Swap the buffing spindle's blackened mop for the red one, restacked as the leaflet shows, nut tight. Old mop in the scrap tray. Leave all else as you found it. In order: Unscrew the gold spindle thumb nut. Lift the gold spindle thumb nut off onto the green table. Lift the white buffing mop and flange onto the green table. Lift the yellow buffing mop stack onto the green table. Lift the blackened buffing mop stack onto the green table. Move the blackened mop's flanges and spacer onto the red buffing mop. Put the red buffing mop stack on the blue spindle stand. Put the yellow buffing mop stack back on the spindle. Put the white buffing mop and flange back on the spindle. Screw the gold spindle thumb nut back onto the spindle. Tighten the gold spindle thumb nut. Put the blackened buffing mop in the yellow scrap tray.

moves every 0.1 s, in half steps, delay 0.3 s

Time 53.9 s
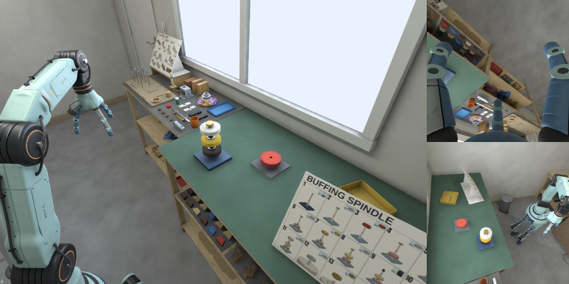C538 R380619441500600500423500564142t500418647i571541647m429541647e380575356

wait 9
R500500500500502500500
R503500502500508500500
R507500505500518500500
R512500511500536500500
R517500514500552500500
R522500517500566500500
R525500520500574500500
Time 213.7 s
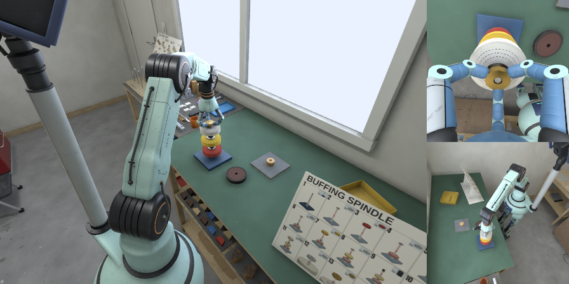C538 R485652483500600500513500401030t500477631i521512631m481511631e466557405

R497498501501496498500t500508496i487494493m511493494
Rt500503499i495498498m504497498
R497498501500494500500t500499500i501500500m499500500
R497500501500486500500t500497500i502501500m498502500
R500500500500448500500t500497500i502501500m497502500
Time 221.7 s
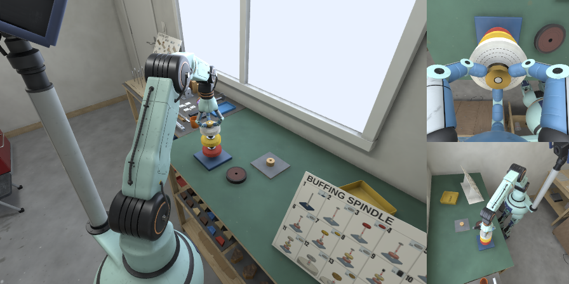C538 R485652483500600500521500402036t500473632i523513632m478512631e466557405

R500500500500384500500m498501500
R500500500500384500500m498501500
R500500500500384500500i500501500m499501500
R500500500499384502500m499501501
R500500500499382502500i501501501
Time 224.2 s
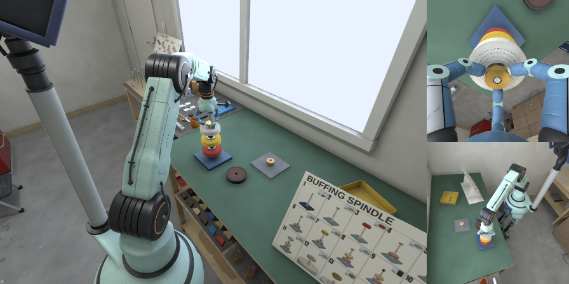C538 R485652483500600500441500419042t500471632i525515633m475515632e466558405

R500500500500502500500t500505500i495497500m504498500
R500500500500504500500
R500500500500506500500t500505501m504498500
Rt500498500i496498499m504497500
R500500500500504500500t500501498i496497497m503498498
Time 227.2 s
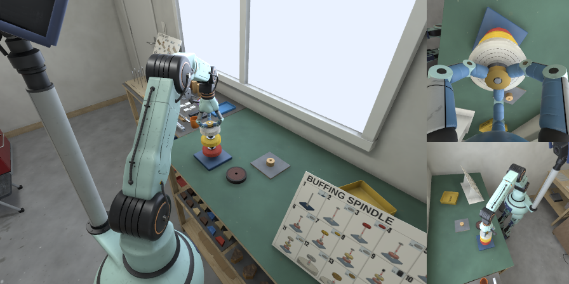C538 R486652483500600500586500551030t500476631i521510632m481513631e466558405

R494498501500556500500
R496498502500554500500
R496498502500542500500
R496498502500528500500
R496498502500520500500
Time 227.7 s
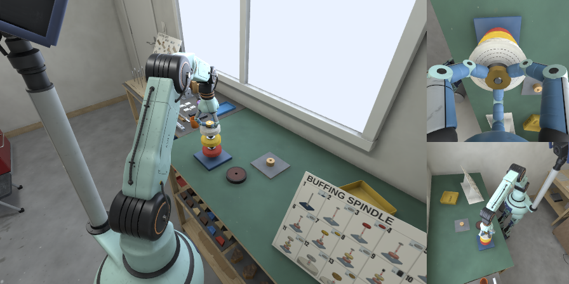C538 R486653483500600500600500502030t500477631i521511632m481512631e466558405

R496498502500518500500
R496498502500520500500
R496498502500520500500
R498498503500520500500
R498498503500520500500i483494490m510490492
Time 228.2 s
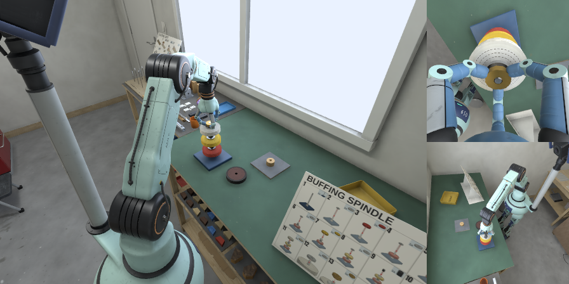C538 R486653483500600500598500478030t500477631i521510632m481511631e466558405

R498498503500518500500
R498498503500518500500
R498498503500520500500
R498498503500520500500
R499498502500520500500
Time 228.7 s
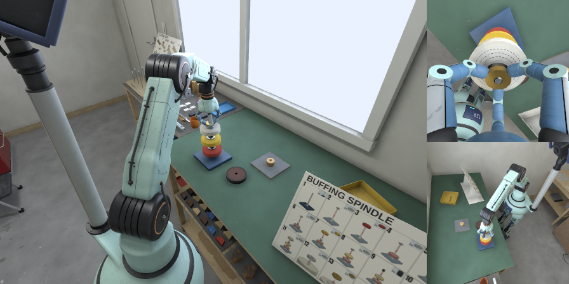C538 R485653483500600500592500462030t500477631i521510632m481511631e466558405

R499498502500520500500
R499498502500520500500i481496490m509491493
R500500500500492500500
hold
hold
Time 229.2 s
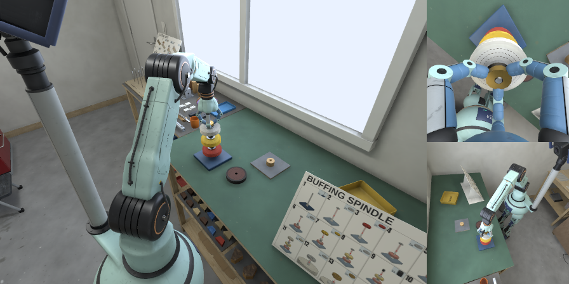C538 R485653483500600500584500446030t500477631i523509632m482511631e466557405

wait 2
R500500500500504500500t500505498i490497496m505495497
R500500500500506500500t500500501i499500500m501500500
R500498500500506500500t500498500i502501500m499501500
R500498500500506500500t500496500i503502500m497501500
R500500500500506500500t500493500i505505499m493503500
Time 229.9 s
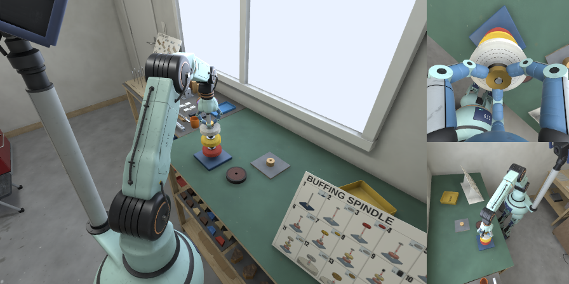C538 R485653483500600500587500451030t500476631i522510632m481511631e466557405

R500498500t500493501i504506500m492504501
R500492500t500496500i502504500m495503501
R500488500500498500500t500499500
R500482500500496500500
R500478500500496500500
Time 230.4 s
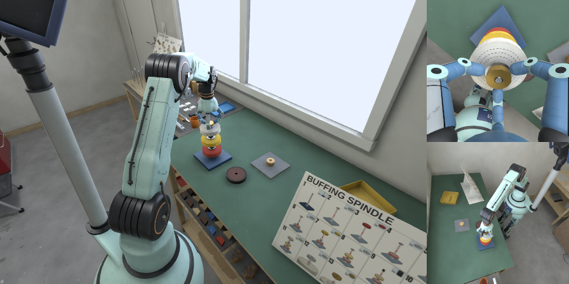C538 R485652483500600500585500447045t500469632i527514632m475514632e466557405

R500480500500496500500
R500486500500496500500
R500492500
hold
hold
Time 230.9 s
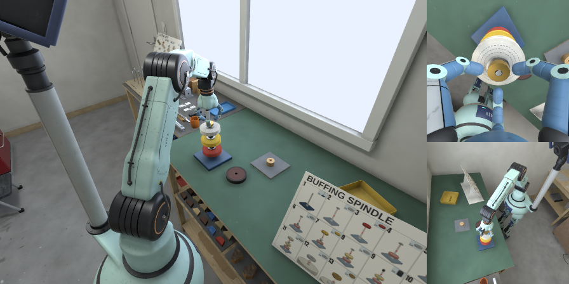C538 R485647483500600500586500449047t500468632i528516632m473516632e465556403

hold
R498498492498498499500t500505500i496498500m504498500
R499494480498494499500
R498496457498490496500i496498500
R498502436497486493500t500504500i496498500m504498500
R500508415496480492500t500502499i498499499m502499499
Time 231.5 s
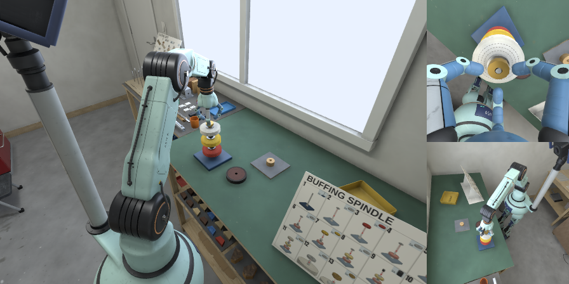C538 R485646482500600500587500450046t500469632i527515632m473515632e465555403

R505518401495474489500t500507497i491495495m508495495
R513530400495472487500t500501499i497498499m503498499
R523542407495470487500t500505498i492495496m508495497
R534556419495470487500t500499501i500500501m500500501
R542570434496468485500t500498502i504502503m496502503
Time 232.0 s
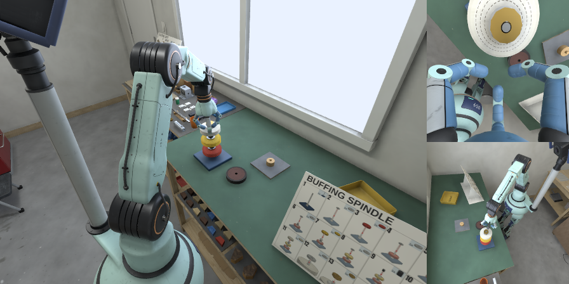C538 R486648463507600498593493465032t500476631i521512631m480512631e462545390

R547580460497468486500i505503504
R551590479497470486500
R547596498500472486500m499501501
R542598509500472486500
R529592510502476487500
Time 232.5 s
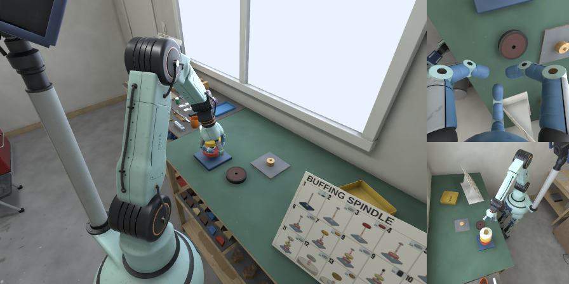C538 R496665444520598499598480494030t500476632i520511632m480511632e464543385

R518580510502480489500
R507558507502486494500
R504536505502492497500
R501516503
hold
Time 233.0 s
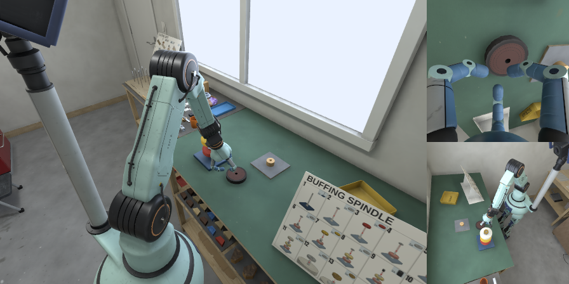C538 R505689445531595505594469517032t500476632i520512633m479512633e472555400

hold
hold
hold
Ri493496502m507496502
Ri509505505m491505505
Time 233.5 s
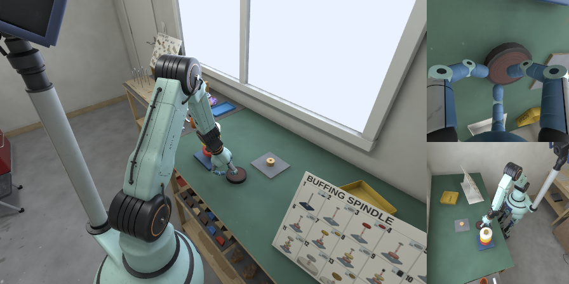C538 R506694446532595507592467520032t500476632i520512633m479512633e473558403

Ri515509505m485509505
Ri516509505m484509505
Ri515509504m485509504
Ri511507503m489506503
Ri510506503m491505503
Ri508504502m493504502
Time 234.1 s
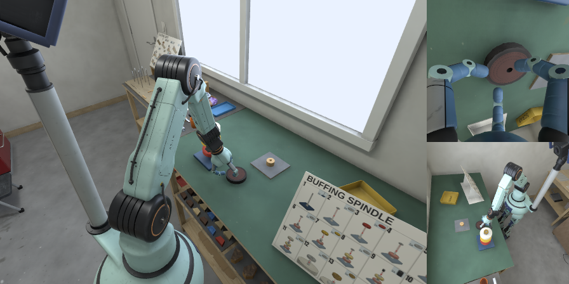C538 R506694446532595507592467520051t500476632i533519639m467519639e473558403

Ri507504502m494504502
Ri506504502m494504502
Ri505503502m494503502
Ri505503502m494503502
Ri506503501m494503501
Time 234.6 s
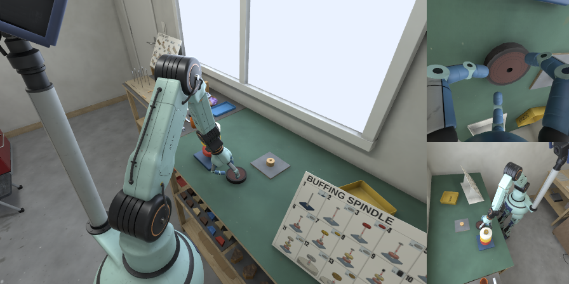C538 R506694446532595507592467520072t500476632i547527644m453527644e473558403

Ri506503501m494503501
R502502501i506503501m494503501
R502504501i506503501m494503501
R500506500m496503500
R500506500i502501500
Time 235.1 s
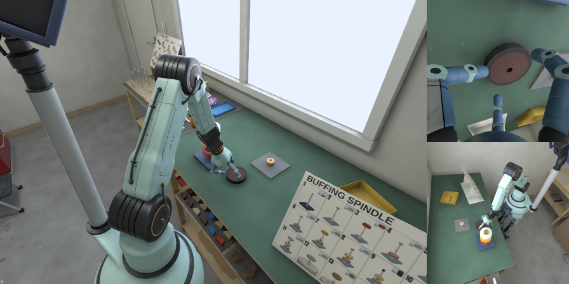C538 R506694446532595507592467520087t500476632i556532646m444532646e473558403

R500506500
R502508501
R500508500
R500512500
R500518500
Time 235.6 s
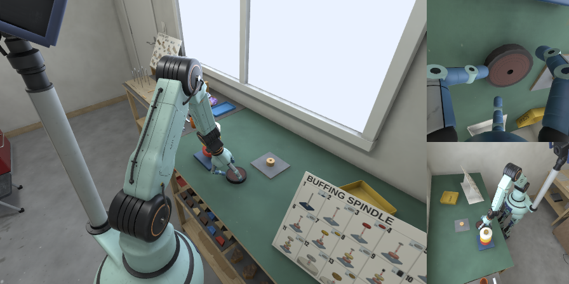C538 R506696446532595507592467520094t500476632i561535647m439536646e473559404

R500522500
R500520500
R504514501
R507508500
R506504502
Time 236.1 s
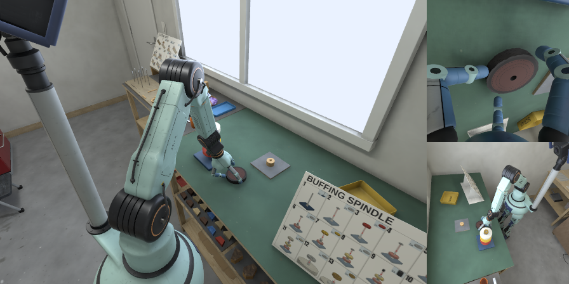C538 R506700446532595506592467520094t500476632i561535647m439536646e474562406

hold
hold
hold
Ri488493501m513492501
hold
Ri489494500m511493500
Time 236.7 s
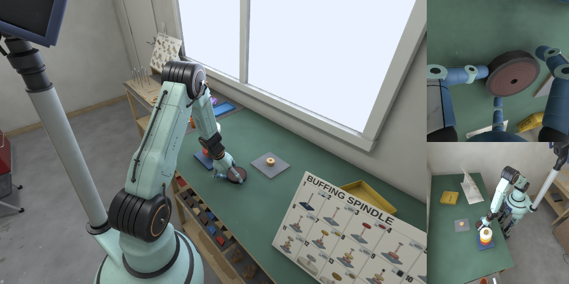C538 R507702446532595507592467520094t500476632i561535647m439536646e475564407

Ri488494500m513493500
Ri486495500m516493500
Rt500501500m515494500
hold
hold
hold
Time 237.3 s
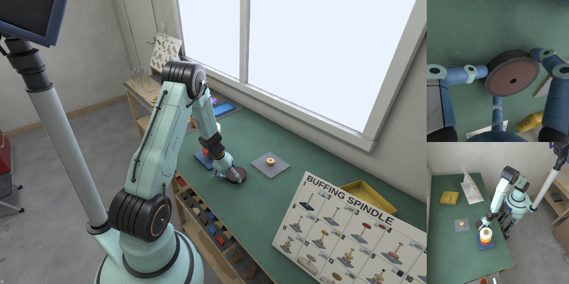C538 R507702446532595507592467520083t500475633i555529647m446529647e475564407

R500494500
R500484500
R500466500501500498500
R500448500
R500430500
R500418500
R500414500
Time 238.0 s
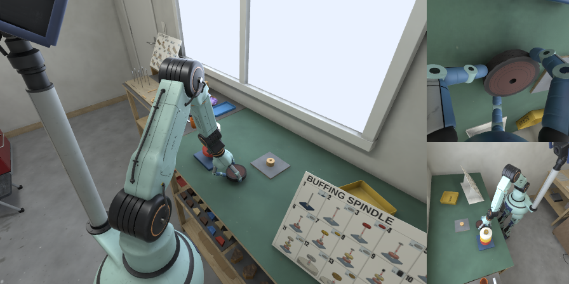C538 R507696446532594507592467520083t500474633i555529647m446529647e474561405

R500414500
R500422500
R500434500
R502452501
R502470501
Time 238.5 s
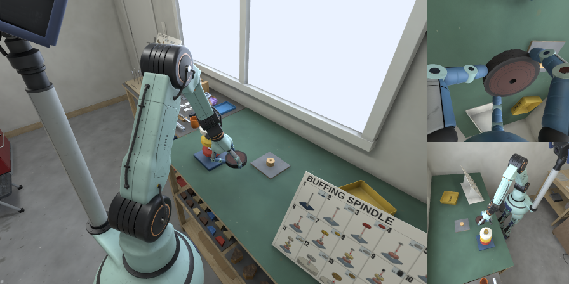C538 R507674446532594507592467520083t500474633i555529647m446529647e469548392

R500486500
hold
hold
hold
B500498500
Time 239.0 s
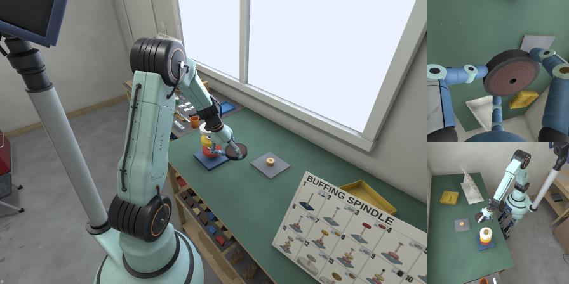C538 R507665446532594507592467520083t500474633i555529647m446529647e466543385

B499494500
B498487500
B496480500
B495474500
B495470500
B495468500
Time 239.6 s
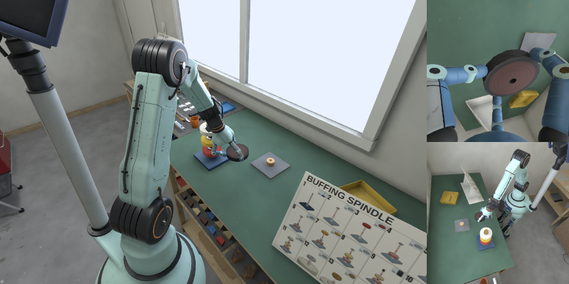C538 R509665443533594507592467520083t500474633i555529647m446529647e468543383

B495466500
B495467500
R500500500 B495468500
B495471500
B496476500
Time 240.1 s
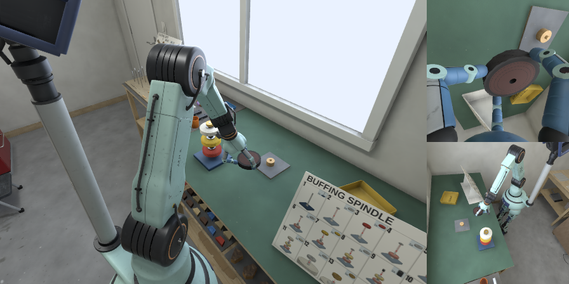C538 R521665430532594507592467520083t500474633i555529647m446529647e478543371

B497482500
B498489500
B499495500
hold
hold
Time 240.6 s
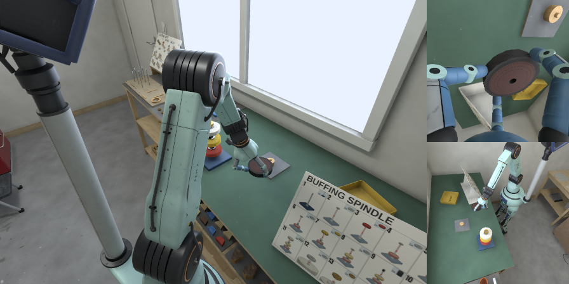C538 R530665420532594507592467520083t500474633i555529647m446529647e488543360

hold
hold
R501488498500498500500
R503474499500496500500
R508452498500494500500
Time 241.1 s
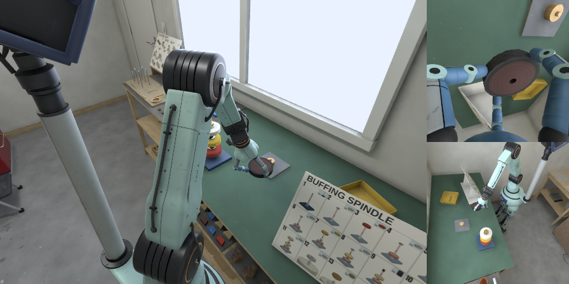C538 R530665419532594507592467520083t500474633i555529647m446529647e489543359

R518434495499492502500
R534424492499488502500
R554422488500486500500
R571428485500484500500
R580440482500484500500
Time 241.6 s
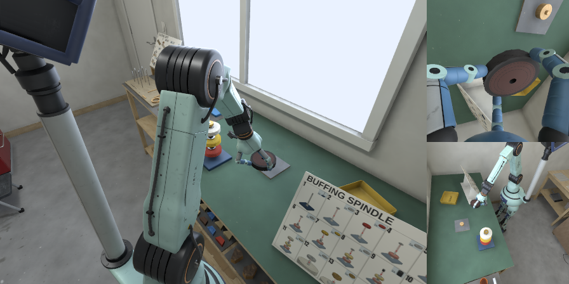C538 R533653419531595509591468525083t500474633i555529647m446529647e487540352

R591454480500484500500
R595466478500482500500
R600478478498480499500
R600486478498480499500
R600496478500482500500
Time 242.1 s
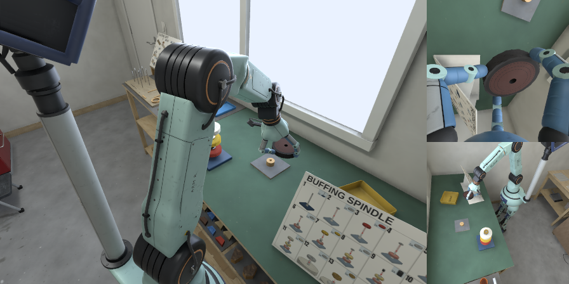C538 R554637414529595514587468539083t500474633i555529647m446529647e490537344

R602502478501480498500
R601510477499480497500
R601516477499480497500
R597526479500480500500
R594532479500482500500
